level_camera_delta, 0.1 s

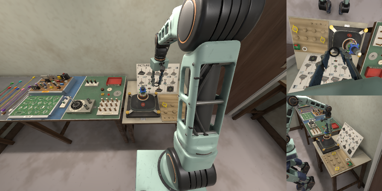R 97 461 525, 0 100 0, -93 0 -36, 42. Base. Camera 753, 0 75 66, 100 0 0

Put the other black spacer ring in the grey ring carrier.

R452481499500500500497 B500500500
